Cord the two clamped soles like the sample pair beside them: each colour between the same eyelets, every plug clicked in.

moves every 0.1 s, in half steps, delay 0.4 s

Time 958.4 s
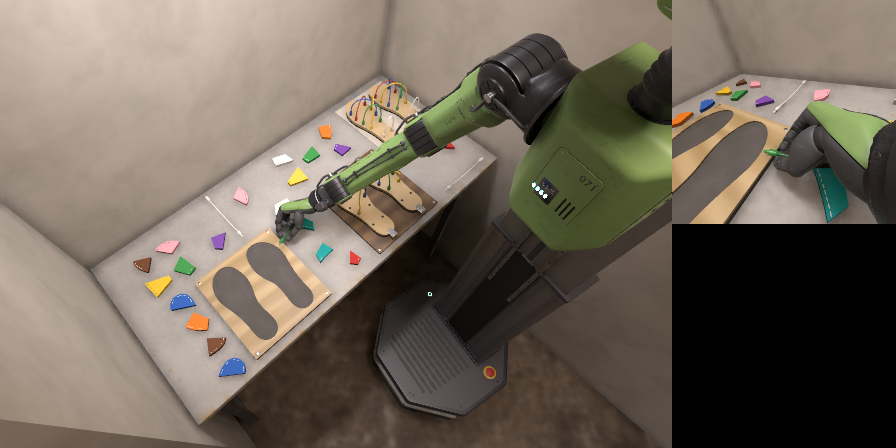C560 R470773394469576442414503551005t515532624i516561625m506544574r490540566e560689416

Rt500504500i500497500
Rt500505500i500496500
hold
Rt500504500i501496500
Rt500504500i501496500
Rt500504500
Rt500505500i500495500
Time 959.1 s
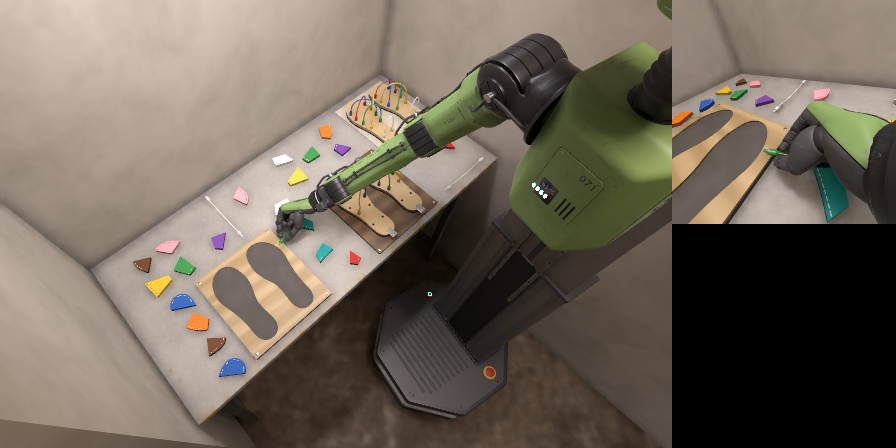C560 R470774394469576442414503551000t515536624i516557625m506544574r490540566e560689416

Rt500504499i500496499
Rt500506498i501493498m500500497r500500498
Rt500508498i501493498r500500497
Rm500500497
Ri501492498m500500497r500500497
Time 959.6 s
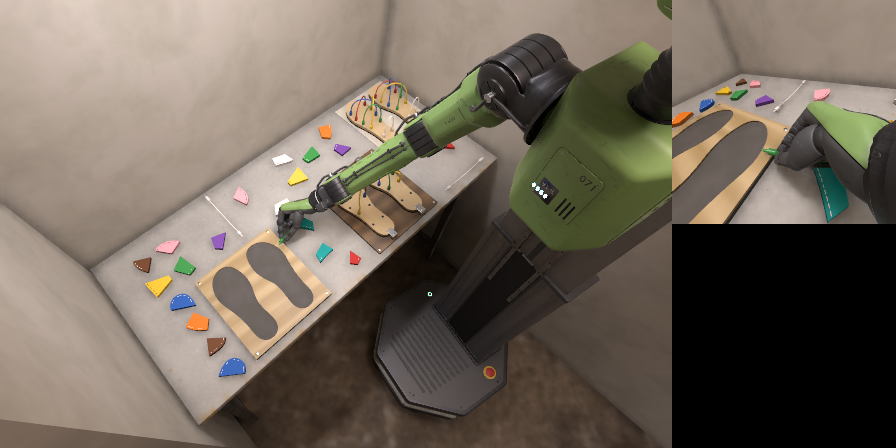C560 R470773394469575442414503551000t515539625i516555626m506544574r490540566e560689416

Rm500500497
Rt500508497m500500497r500501498
Rt500509497i501492497r500501498
Ri501491497m500500498
hold
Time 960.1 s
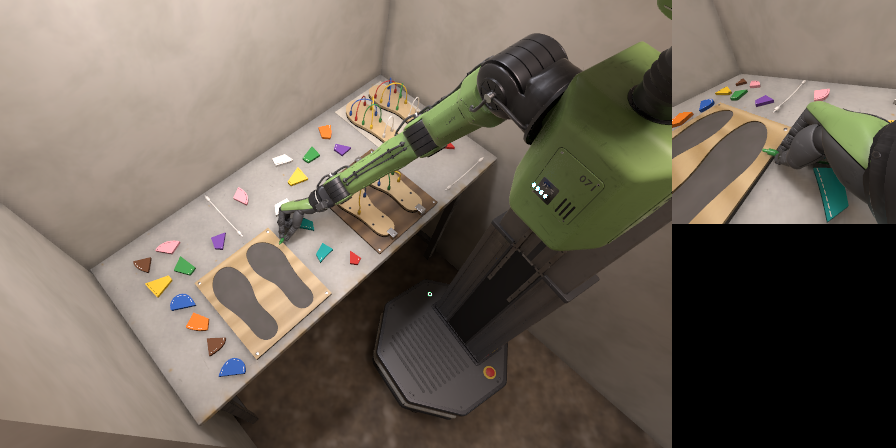C560 R470773394469575442414503551000t515539625i516554626m506544569r490541562e560689416

Rt500506498i501495498m500500501r500500501
Rt500499499i500502499m500500505r500499504
Rt500495499i499506499m500500506r500499505
Rt500493499i499506499m500500505r500499505
Rt500494500i499506500
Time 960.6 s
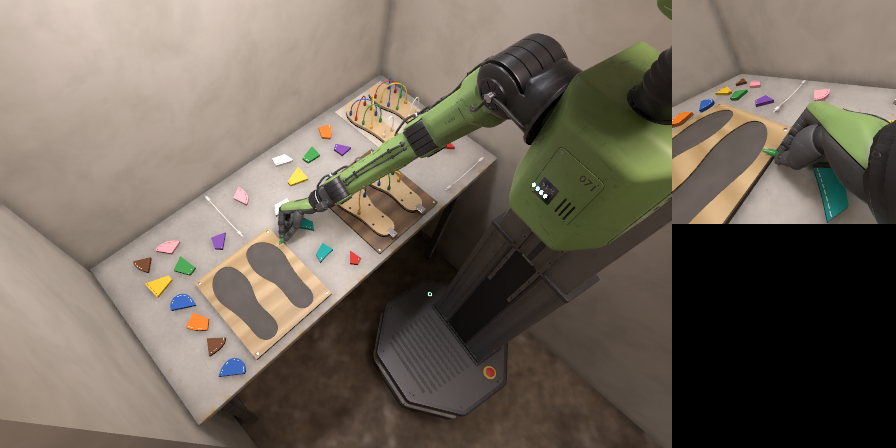C560 R470773394469576442414503551000t515539625i516554626m506544567r490542560e560689416

R500500500t500497500i500503500
Rm500500501
hold
hold
R500504500489502506500
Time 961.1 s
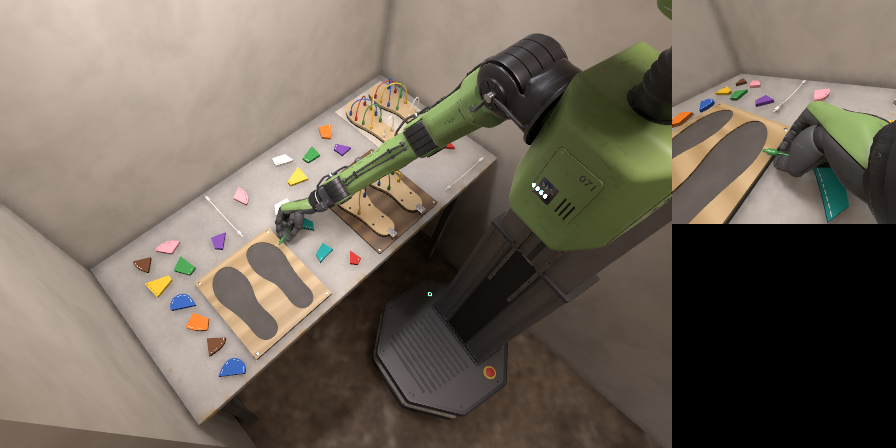C560 R470774394469576442414503551005t515533624i516561625m506544574r490540566e560689416

R499506502477502511500
R501506503482502509500
hold
R500500500499500502500
hold
Rt500504500i500497500
hold
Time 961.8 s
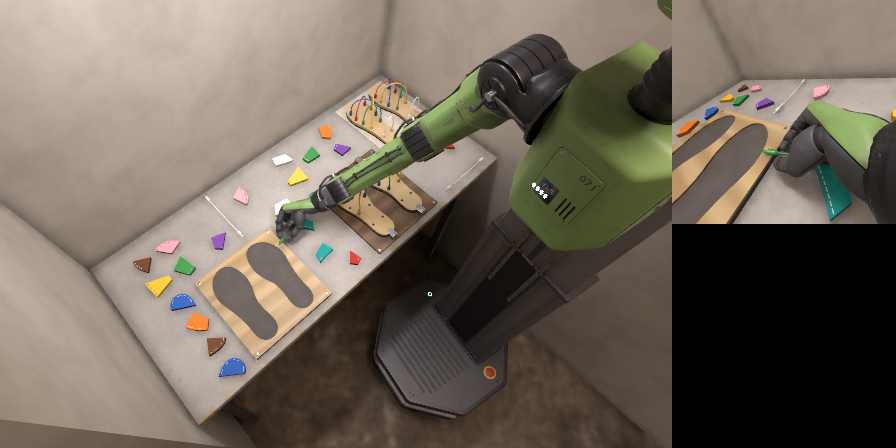C560 R470774394464567435414504551005t515532624i516561625m506544575r490540566e557690413

Rt500504500
Rt500504500i500497500
Rt500504500i500497500
Ri500497500
Rt500504500i501496500
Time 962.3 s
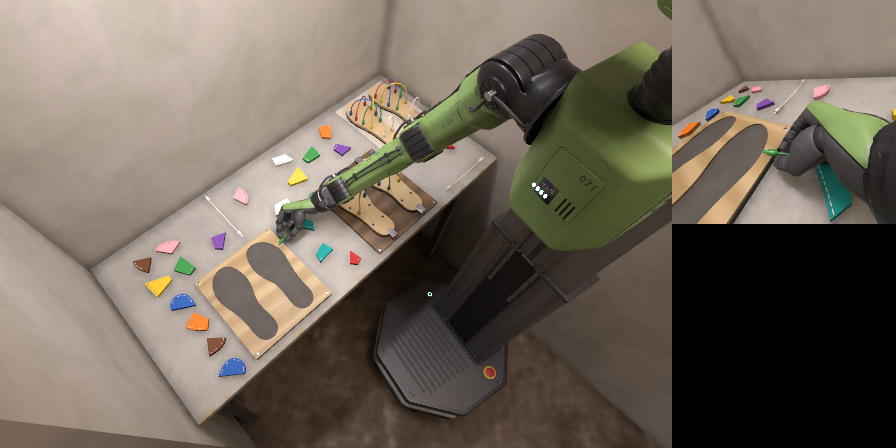C560 R470774394464567435414504551000t515536624i516558625m506544575r490540566e557690412

Rt500504500
Rt500505500i501495500
Rt500504499i500497499
Rt500509497i501492497m500500497r500500498
Ri501493498r500500497
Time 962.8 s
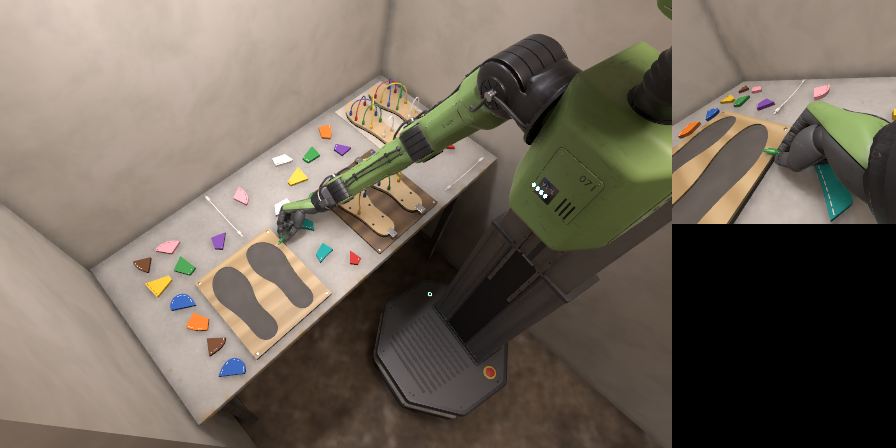C560 R470774394464567435414504551000t515539625i516556626m506544575r490540566e557690413

Rt500508498m500500497
Rm500500497r500500497
Rm500500497
Rm500500497r500501498
Rt500509497i501493497r500501498
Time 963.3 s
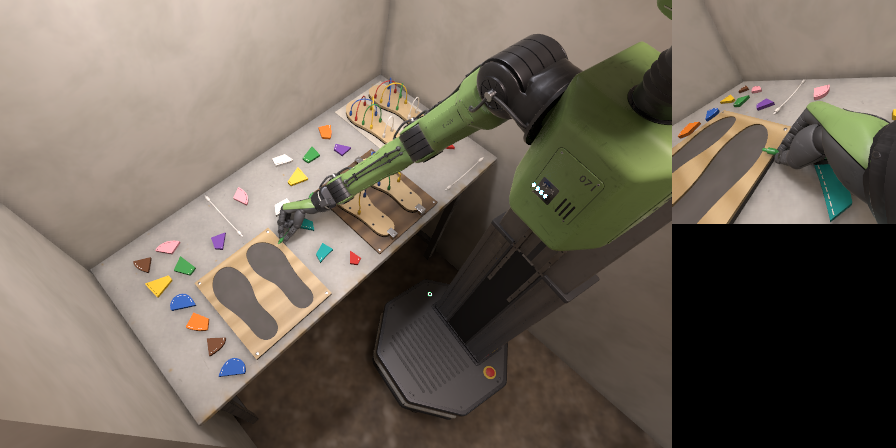C560 R470774394464567435414504551000t515540625i516555626m506544572r490540564e557690413

hold
Ri501492497m500500499
hold
Rt500509497m500500499r500500499
R500498500t500508498
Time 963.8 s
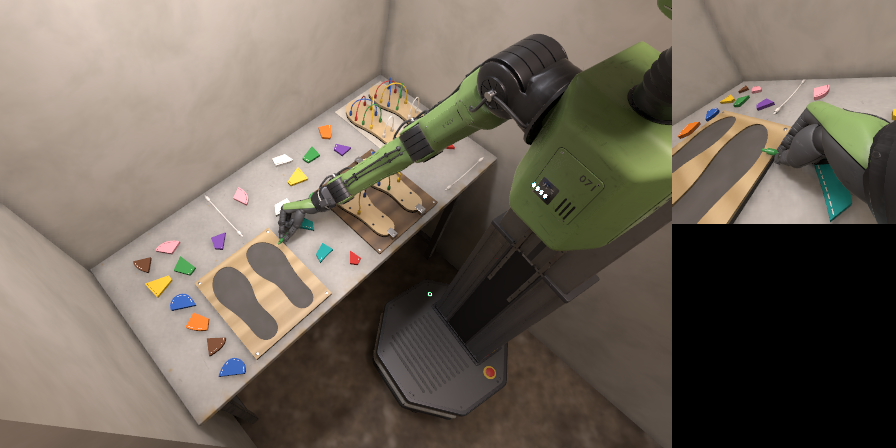C560 R470774394464567435414504551000t515540625i516555626m506544568r490541560e557690413

R500494500500500500500t500504498i501495498m500500502r500500502
R499486502t500499499i500499499r500499505
R498476504t500497499i500501499r500499506
R499464506499498497500t500497500m500500502r500499505
R500450513t500498500i500501500m500500502
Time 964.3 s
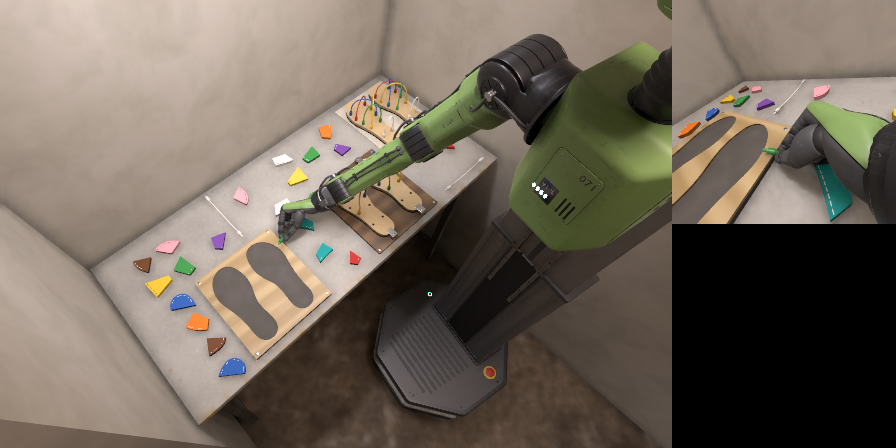C560 R470774394464567435414504551000t515541625i516555626m506544567r490541559e558689413

R501438516499498497500m500500502r500500501
R507428514500496496500m500500502
R511424518499496493500m500500502
R512422532499496493500m500500502
R511428538500496491500
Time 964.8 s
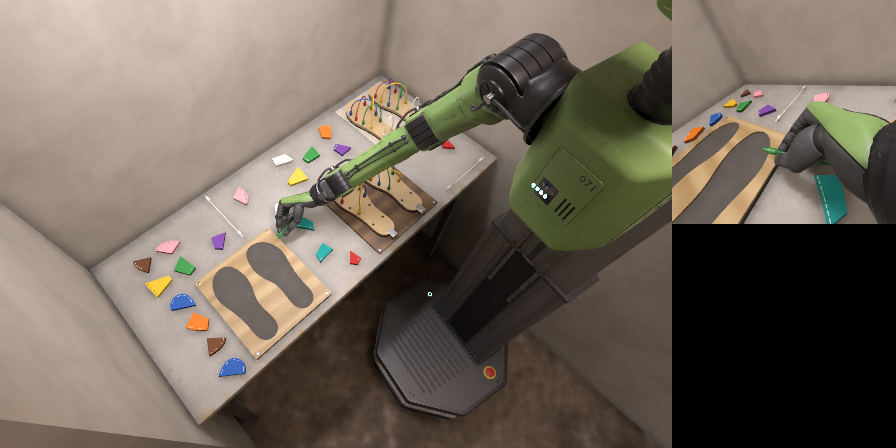C560 R469765396466567434414505550000t515537624i516556625m506544571r490540566e562684425

R511438529501496489500m500500501
R511452514500496491500
R509470504499496493500
R507484499
hold
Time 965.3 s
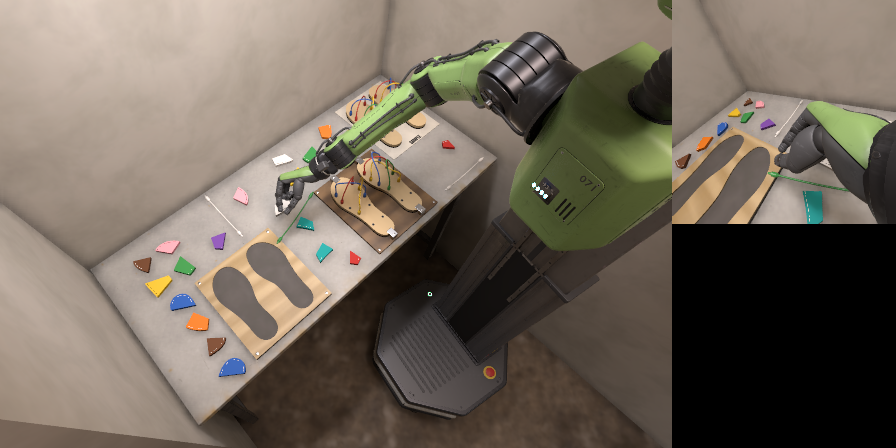C560 R472745404473569433413512547000t515537624i516557626m506544573r490540566e562665445

R502498501500500500500
hold
hold
R497522501500504504500t500496500i499504500
R493548501498506508500
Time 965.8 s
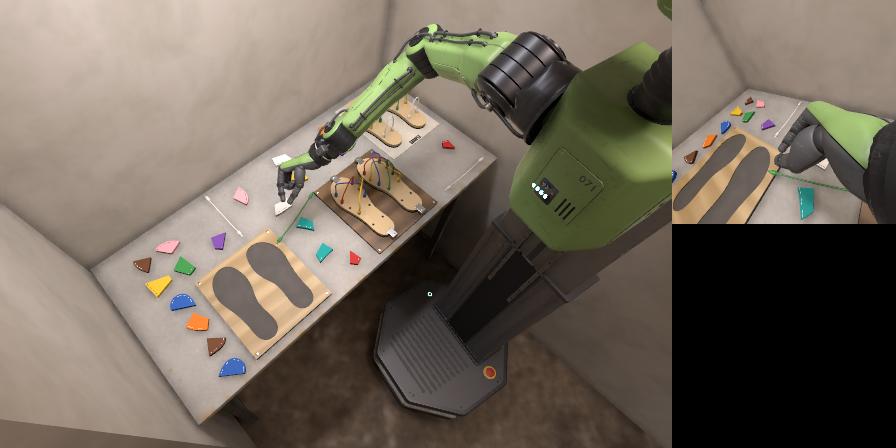C560 R474740404478570432412516545000t515537624i516557626m506544574r490540566e560658449

R493574492499508511500
R492590483499508511500
R495592473501506507500
R494582471505506504500
R492562474
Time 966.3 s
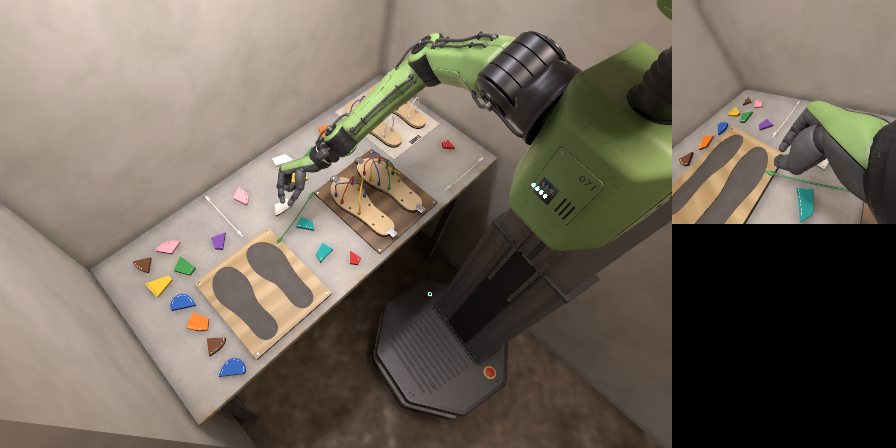C560 R473746405473569433413513548003t515534624i516560626m506544574r490540566e563669442

R492544479502504501500
R492528483502502501500
R492516490
R494508495
hold
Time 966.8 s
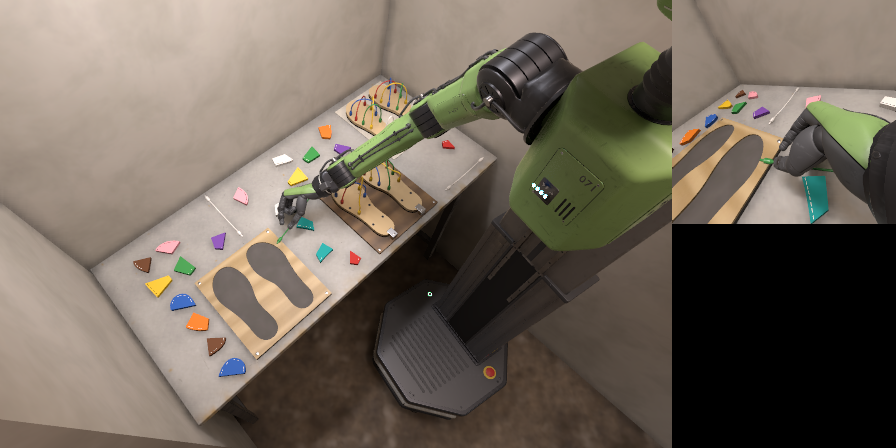C560 R471767398466568435415508552004t515533624i515560626m506544574r490540566e562686422

R500502500500500500500
hold
hold
hold
R496506498497500503500
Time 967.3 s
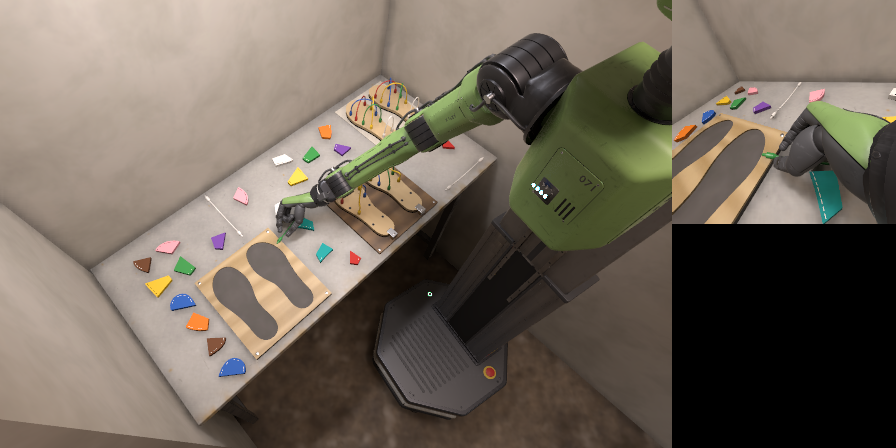C560 R470770396465569436415507553004t515533624i515560626m506544574r490540566e561687419

R495512497496500505500
R495516496496502505500
R494514493496502505500
R496512494
R498508495
R500504496i500501500
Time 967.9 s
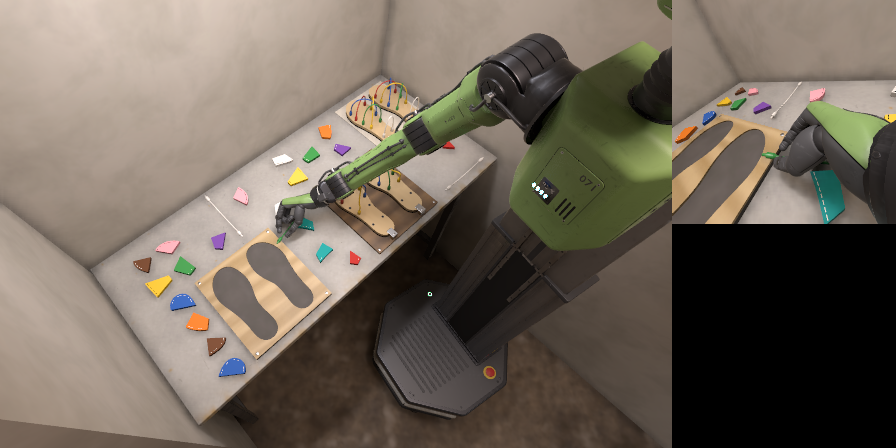C560 R469772396464567435415506553004t515533624i515560626m506544574r490540566e558689415

R500504496500500500500
Ri500502500
hold
Ri499503501
Rt500505500i500499501
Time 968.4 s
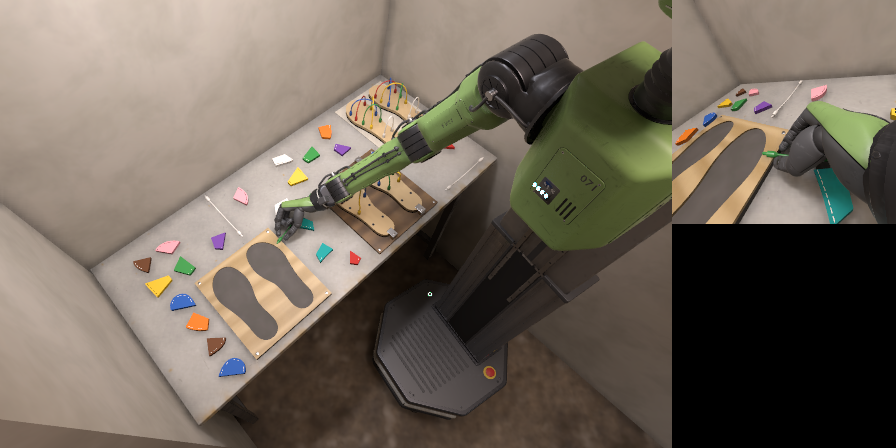C560 R468774395462564434416505553004t515533624i516559625m506544574r490540566e556689412

hold
Rt500505500i500497501
Rt500505500i500496500
Rt500505500i500495500
Rt500505500i501495500
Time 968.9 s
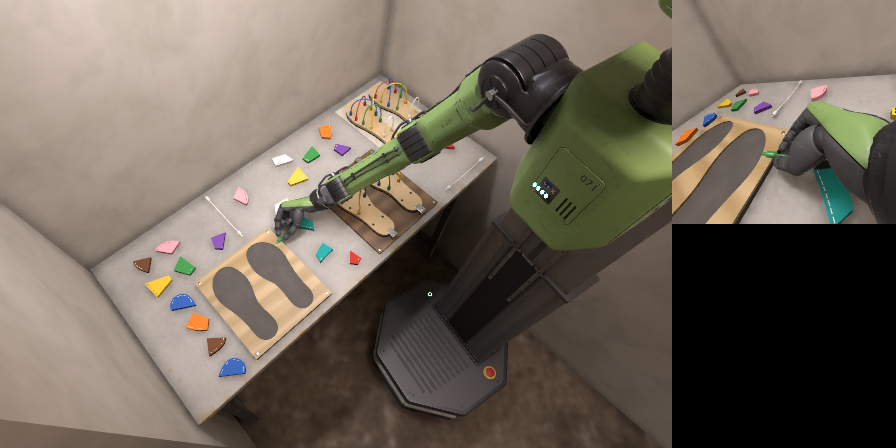C560 R468774395462564434416505554000t515536624i516558625m506544574r490540566e555689412

Rt500506499i501494499
Rt500507499i501493498
Ri501495499
Rt500507498i501493498r500500499
Rt501511496i502488496m500500497r500500497
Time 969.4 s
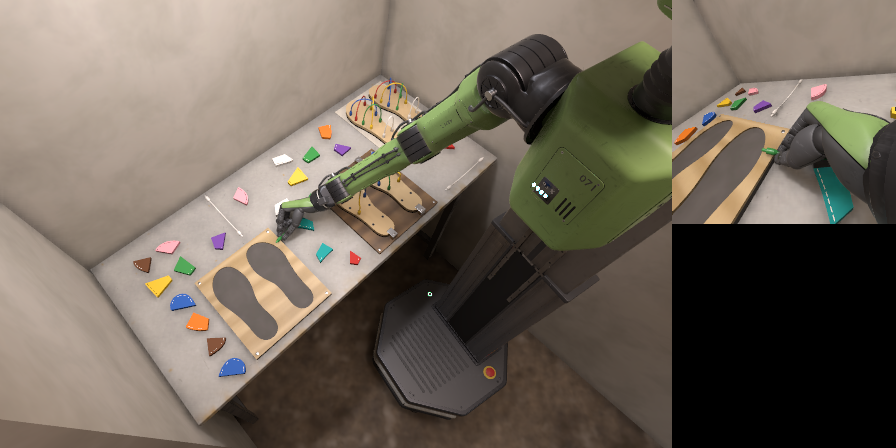C560 R468774395462565434416505554000t515539625i516554626m506544574r490540566e556690412

Rt501510496
Rm500500497r500500497
Rt501511496m500500497r500500497
Rt501513496i502488496m500500497r500500497
Ri502487496m500500497r500500497
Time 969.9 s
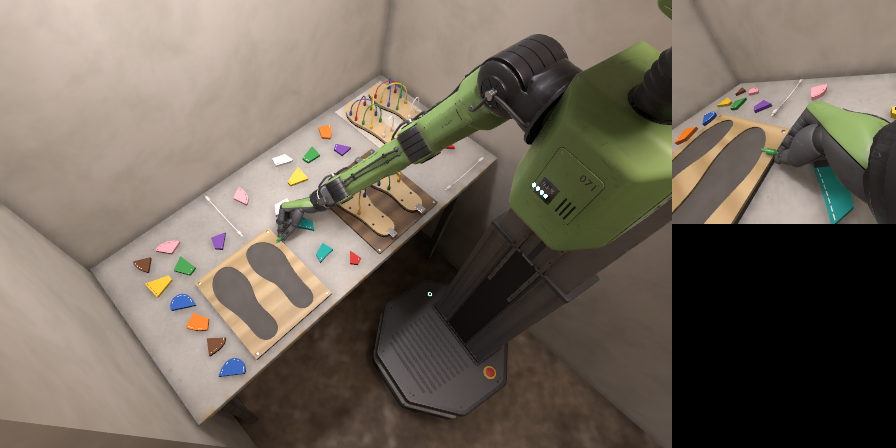C560 R468774395462565434416505554000t515540625i516553626m506544572r490540564e556690412

Rm500500497r500500497
Rm500500497
R501500498t501514495i502488496m500500497r500501498
Rm500500497r500501498
R502500501
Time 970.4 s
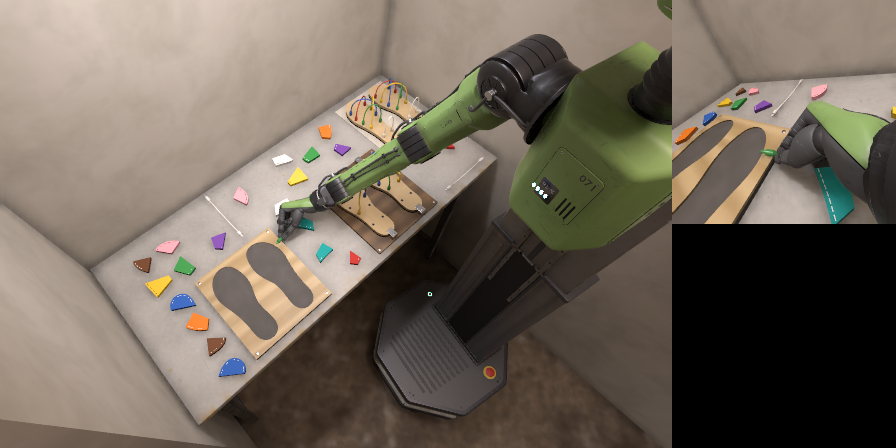C560 R468774395462565434416505553000t515540625i517552626m506544567r490540559e556690412

R503500503m500501498r500501499
R504502506
Rt500511497i501491497r500502499
Rt500508498i501494498m500500502r500501501
Rm500499503r500500502
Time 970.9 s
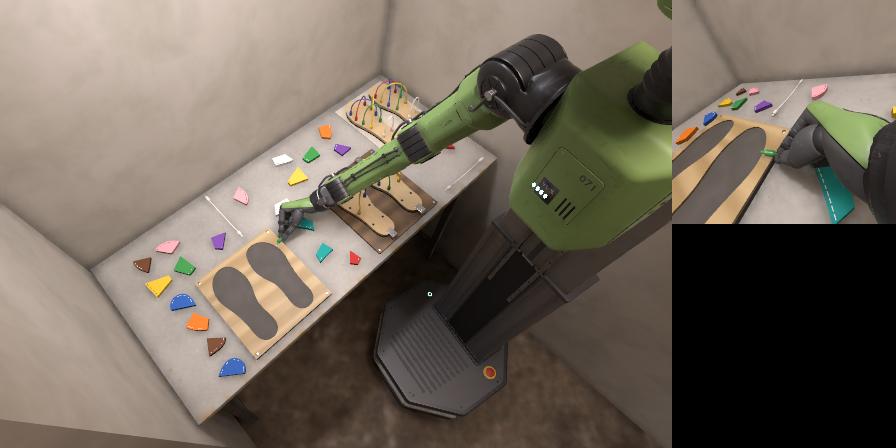C560 R468774395462564434416505553000t515540625i517551626m506544563r490541557e556690412

Rm500499504r500499503
hold
Rr500499502
Rm500500501
Rt500507498i501495499m500500501
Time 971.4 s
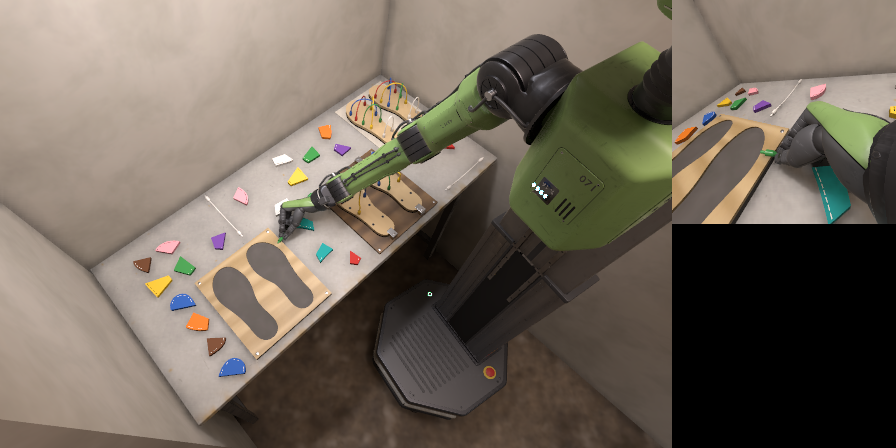C560 R469774395462564434416505553000t515540625i517552626m506544566r490542558e556689412

Rt500501499i500500499m500499504r500499503
Rt500495499i499506500m500500506r500499505
Rt500492499i499507499m500500506r500499506
Rt500492499i499507499
Rt500495500
Rt500499500i500502500
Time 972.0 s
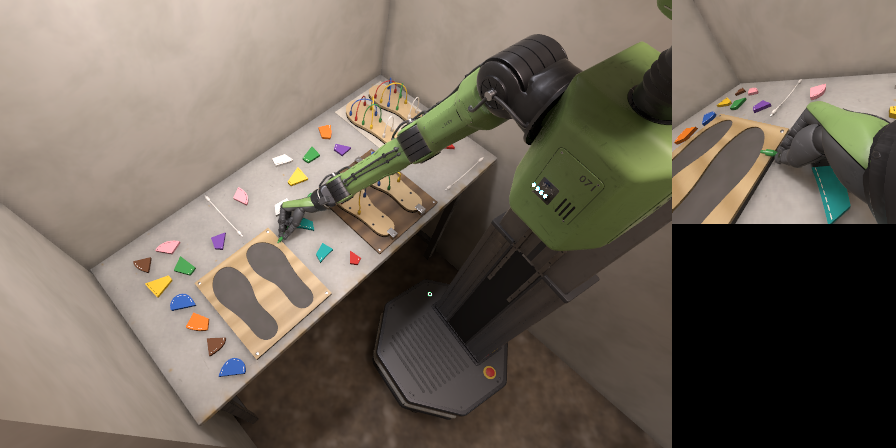C560 R469774396462565434416505553000t515540625i516554626m506543569r490541561e556689412

hold
hold
hold
hold
R499500497
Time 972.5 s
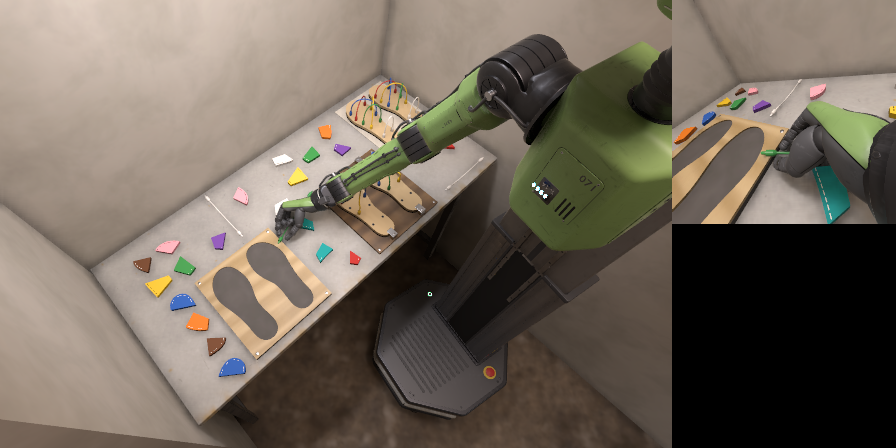C560 R469774396462565434416505553005t515532624i516561625m506544574r490540566e556689412

hold
R501500498
Rt500504500i500497500
Rt500505500
Rt500505500i500497500
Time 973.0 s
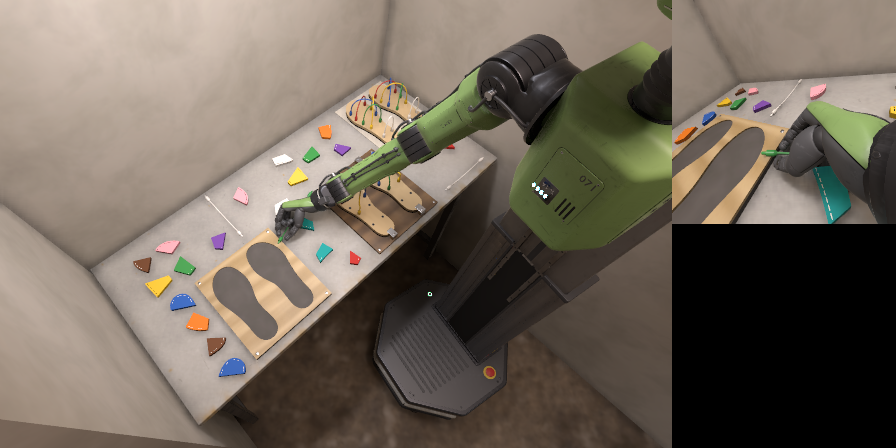C560 R469774395462565434416505553005t515533624i516561625m506544574r490540566e556690412

Rt500504500i500496500
Rt500504500
Rt500504500i500496500
Rt500505500i501496500
Rt500506500i501495500
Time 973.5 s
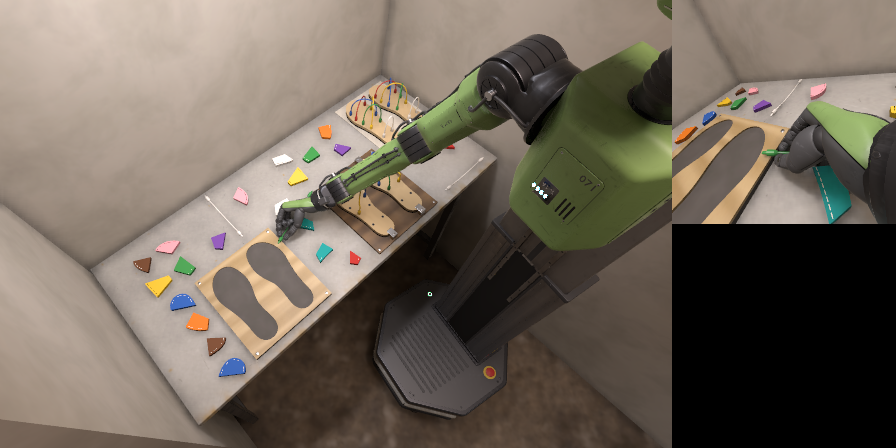C560 R469774395462565434416505553000t515538624i516557625m506544574r490540566e556690412

Rt500507499i501494499
Rt500507499i501493498
Ri500495499
Rt500509497i501491497m500500499r500500498
Rt500508497m500500497r500500497
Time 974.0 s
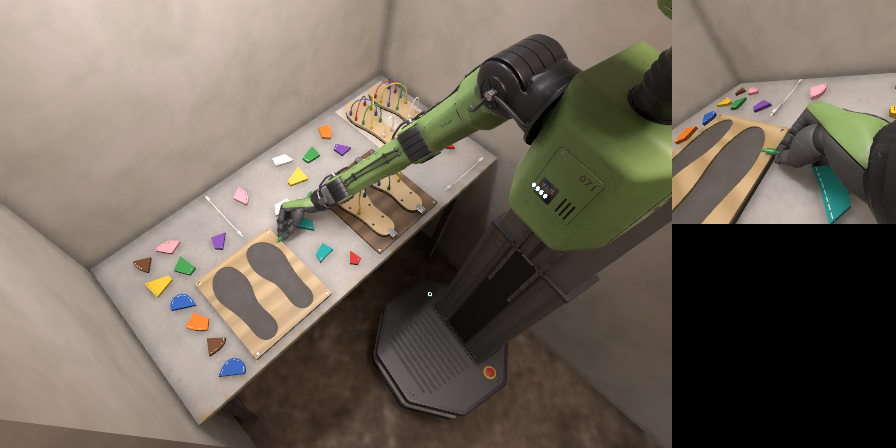C560 R469774395462565434416505553000t515540626i516555627m506544574r490540566e556690412

Rt501509497i502489497
Rm500500497r500500497
Rm500500497
Rm500500497r500501498
Rr500501498
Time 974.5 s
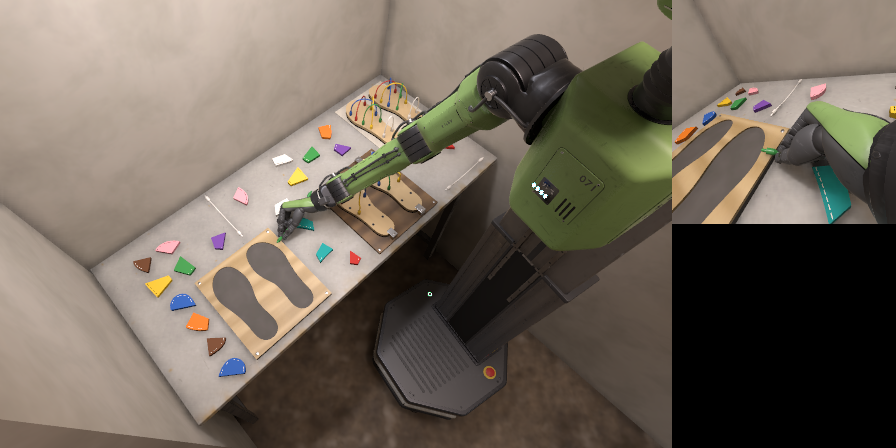C560 R469774395462565434416505553000t515541625i516554626m506544572r490540564e556690412

hold
hold
R500494500
R500490500
R500486500500500500500
